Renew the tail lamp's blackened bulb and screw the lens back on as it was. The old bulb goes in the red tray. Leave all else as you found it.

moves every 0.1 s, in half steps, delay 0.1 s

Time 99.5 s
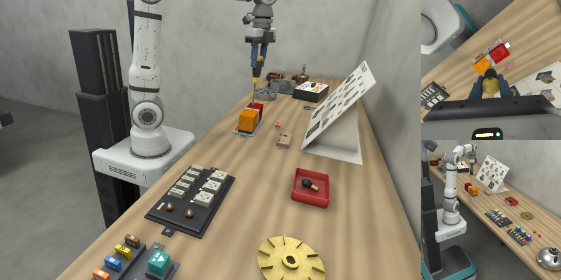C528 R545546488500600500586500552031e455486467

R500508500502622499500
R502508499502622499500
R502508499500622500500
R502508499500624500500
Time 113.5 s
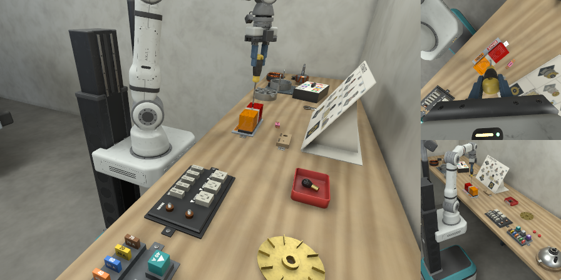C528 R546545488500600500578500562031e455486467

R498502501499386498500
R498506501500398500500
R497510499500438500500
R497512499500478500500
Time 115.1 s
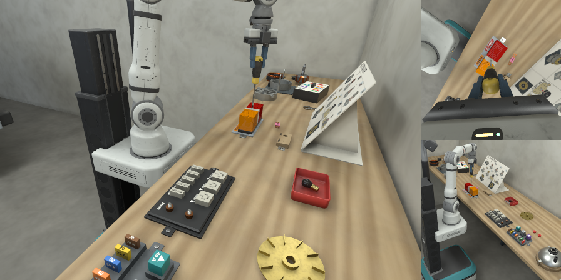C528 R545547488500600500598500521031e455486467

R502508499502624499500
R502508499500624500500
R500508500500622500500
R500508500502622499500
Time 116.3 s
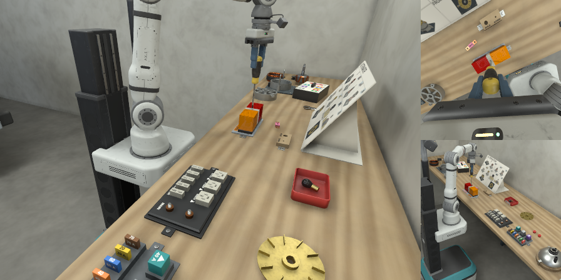C528 R545547488500600500422500438031e454486467

R502508499500616500500
R502506499500604500500
R500500500500564500500
R500492500500518500500
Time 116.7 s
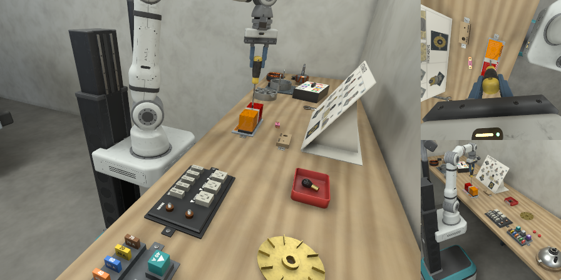C528 R545547488500600500401500510031e455486467

R500490500500464500500
R500492500500420500500
R499496498499394498500
R501498497497384499500
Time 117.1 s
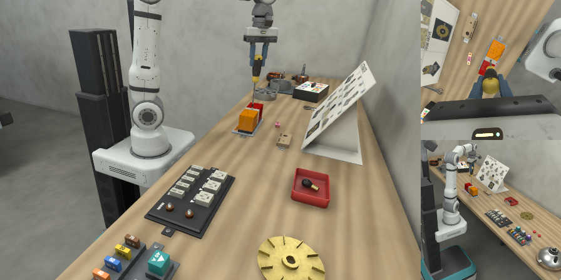C528 R545545488500600500403500475031e455486467

R502500499498380501500
R502500499499378503500
R500498500500378500500
R500498500500380500500
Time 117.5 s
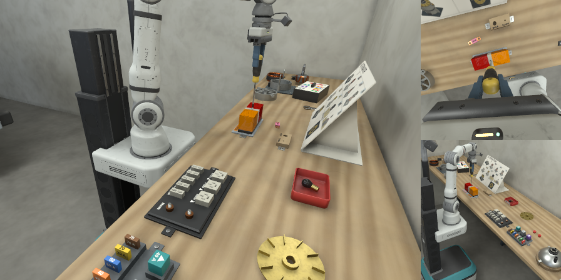C528 R545545488499600500458500409031e455486467

R500500500498380501500
R502500499498378501500
R502500499500378500500
R500500500500380500500
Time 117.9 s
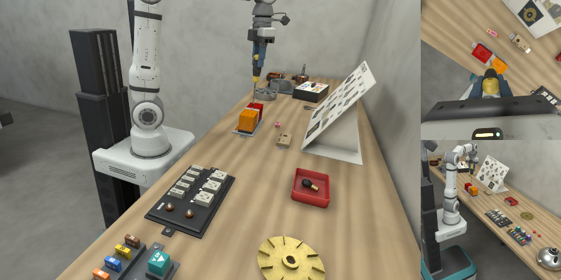C528 R545545488500600500545500411031e455486467

R501500502500380500500
R501498502500378500500
R500498500497378499500
R500500500497380499500
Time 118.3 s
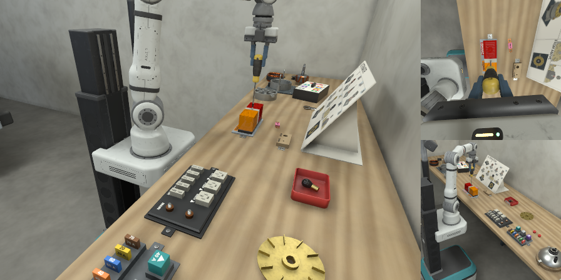C528 R546545488500600500598500479031e455486467

R499500503500380500500
R501500502500378500500
R500498500500378500500
R498498501498380501500
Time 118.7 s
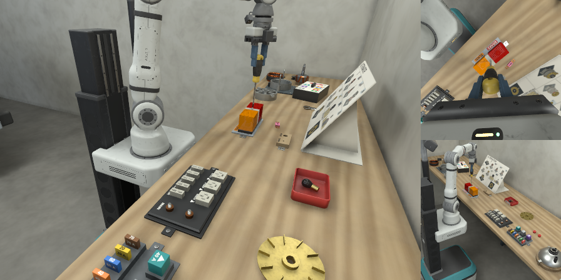C528 R546545488500600500578500563031e455486467

R498502501498386501500
R497508502500400500500
R497512499500438500500
R497512499
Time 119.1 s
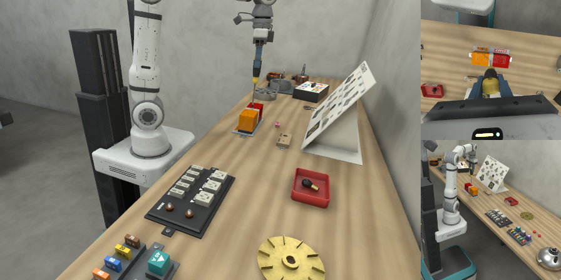C528 R545546488500600500512500599031e455486467

R500508500501496502500
R500508500
hold
hold
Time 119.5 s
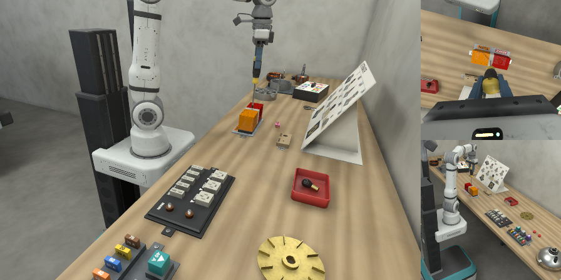C528 R545547488500600500507500600031e455485467

R500508500500532500500
R503508501501564502500
R503508501501592502500
R502508499501612502500
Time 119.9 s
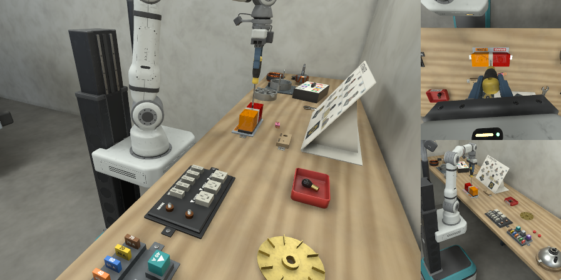C528 R545547488500600500537500593031e455486467

R502508499502622499500
R502508499502624499500
R502508499500624500500
R502508499500624500500
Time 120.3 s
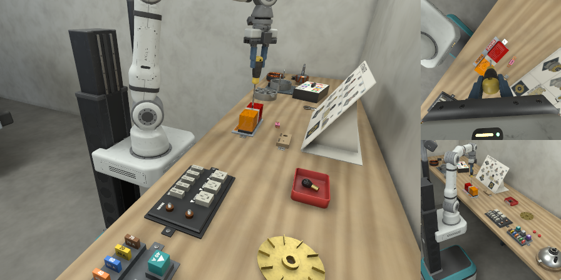C528 R545547488500600500595500532031e455486467

R500508500502624499500
R500508500502622499500
R500508500500622500500
R502508499500624500500
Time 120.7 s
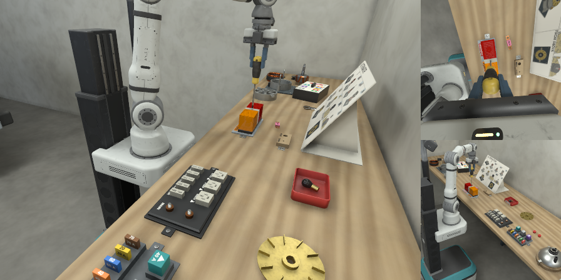C528 R545547488500600500585500447031e455486467

R502508499502624499500
R500508500502620499500
R500508500500604500500
R500506500500582500500
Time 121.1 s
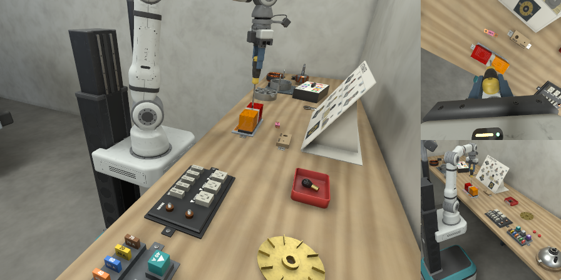C528 R545547488500600500514500401031e455486467

R502500499500548500500
R500492500500514500500
R500490500499474498500
R500492500499442498500
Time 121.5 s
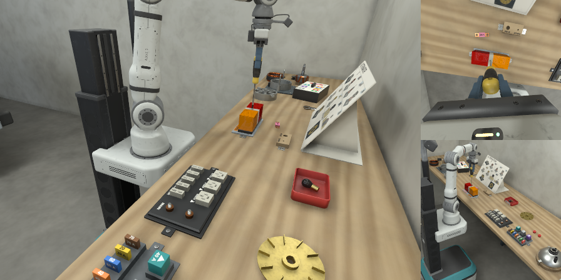C528 R545546488499600500489500401031e455486467

R502496499500412500500
R502498499498390501500
R500498500498380501500
R501498502500380500500
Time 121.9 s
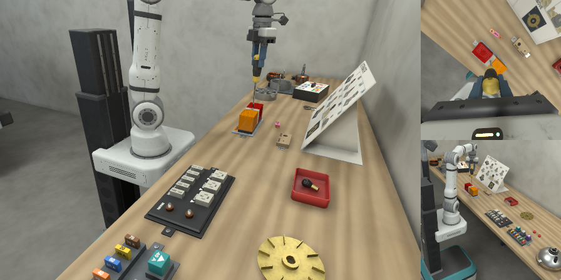C528 R545545487500600500555500416031e455486467

R501500502500380500500
R500500500500380500500
R500500500498378501500
R501500502498378501500
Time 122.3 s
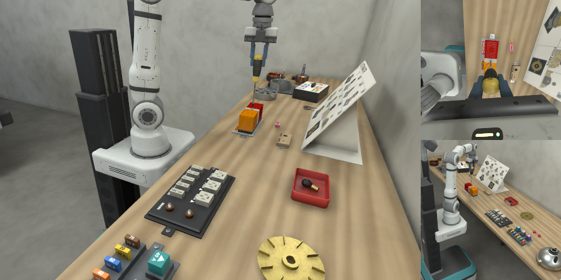C528 R545545488500600500599500490031e455486467

R501500502500380500500
R498498501500380500500
R498498501500378500500
R498500501500382500500
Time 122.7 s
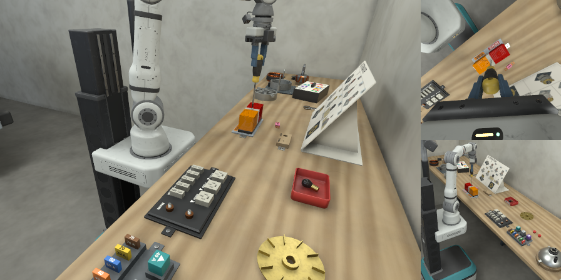C528 R545545488500600500570500571031e455486467

R498504501500398500500
R498508501500422500500
R498510501500456500500
R498512501500484500500
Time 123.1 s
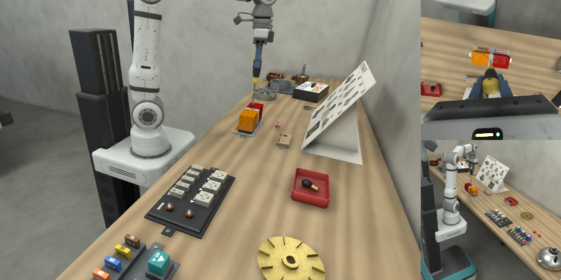C528 R545547488500600500511500599031e455486467

hold
R500508500
hold
hold
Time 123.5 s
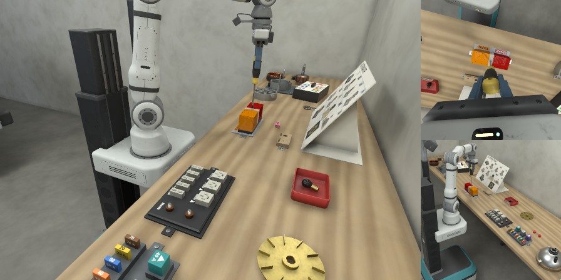C528 R545547488500600500508500600031e454485467

R500508500501526502500
R502508499501556502500
R502508499501588502500
R502508499501610502500
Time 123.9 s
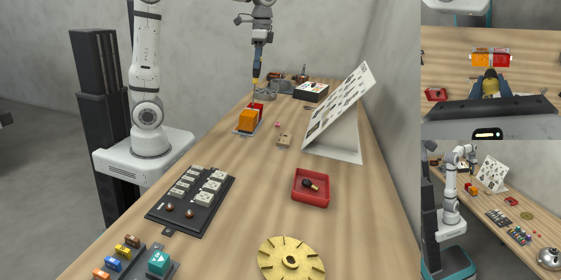C528 R545547488500600500533500594031e455486467

R502508499500620500500
R502508499500624500500
R502508499502624499500
R502508499502624499500
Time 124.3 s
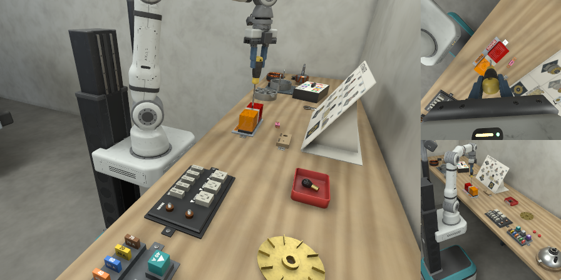C528 R545547488500600500594500535031e455486467

R502510499502624499500
R502510499500624500500
R502510499502624499500
R500508500502624499500
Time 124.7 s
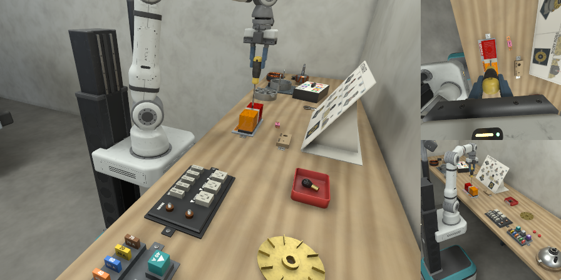C528 R545547488500600500586500449031e455486467

R500510500500624500500
R500510500500618500500
R502508499500600500500
R502508499500578500500
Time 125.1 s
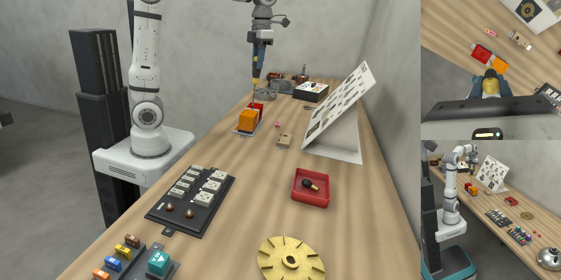C528 R545547488500600500518500402031e455486467

R500508500500566500500
R500508500500564500500
R500508500500562500500
R500508500500562500500
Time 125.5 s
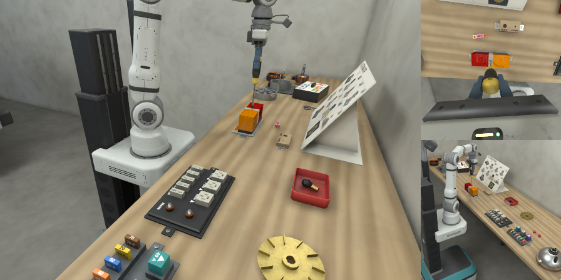C528 R545547488500600500471500404031e455486467

R500508500500562500500
R500508500500560500500
R502508499500548500500
R502500499500480500500
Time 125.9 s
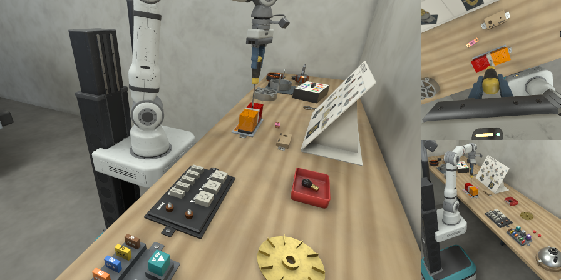C528 R545547488500600500435500424031e455486467

hold
R500500500
hold
hold
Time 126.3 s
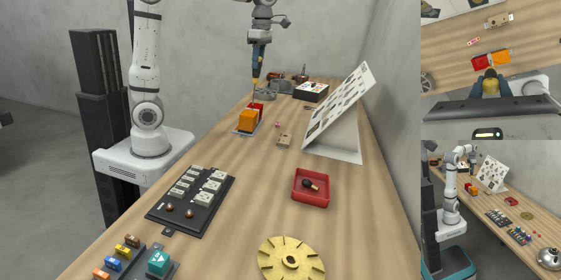C528 R545547488500600500445500416031e455486467

R502482499
R505462488503500501500
R526456441511498507500
R548462391517496513500
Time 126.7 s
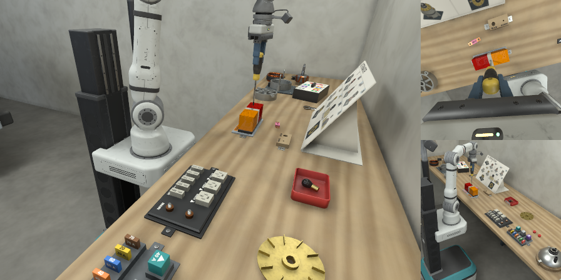C528 R546542486499600502446501416031e455486467

R561480363520496514500
R558494360517496513500
R556506361515496510500
R559516362515496510500
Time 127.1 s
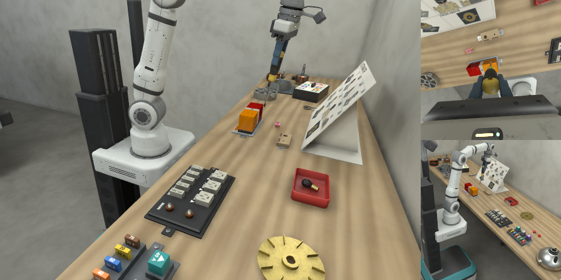C528 R558538457489598516448508415031e470488462

R555528364515496510500
R554542367515498510500
R553558372515498510500
R550574383515496510500
